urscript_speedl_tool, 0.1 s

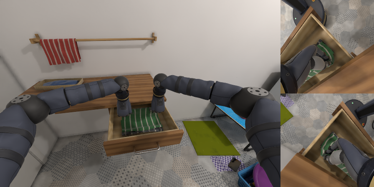R 101 436 509, -16 74 65, 17 67 -72, 0, tips 14 39 125, 21 48 125, 6 48 126, -12 47 122, -28 49 109. L -106 436 476, -5 74 67, -5 -67 74, 0, tips 16 -42 125, 21 -53 126, 4 -46 125, -13 -47 122, -28 -49 109. Base. Head 0 33. Camera 1217, 0 54 84, 100 0 0

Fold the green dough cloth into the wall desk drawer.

speedl(in_tool([-0.003, 0.050, 0.008, -0.16, 0.01, -0.02]), a=5) # right
rq_move(255) # right
set_thumb([0.000, 0.000, 0.000]) # right
set_index([0.000, 0.000, 0.000]) # right
set_middle([0.000, 0.000, 0.000]) # right
set_ring([0.000, 0.000, 0.000]) # right
set_little([0.000, 0.000, 0.000]) # right
speedl(in_tool([-0.002, -0.055, 0.008, 0.12, 0.04, 0.03]), a=5) # left
rq_move(255) # left
set_thumb([0.000, 0.000, 0.000]) # left
set_index([0.000, 0.000, 0.000]) # left
set_middle([0.000, 0.000, 0.000]) # left
set_ring([0.000, 0.000, 0.000]) # left
set_little([0.000, 0.000, 0.000]) # left
set_base([0.000, 0.000, 0.00])
set_head([0.00, 0.00])
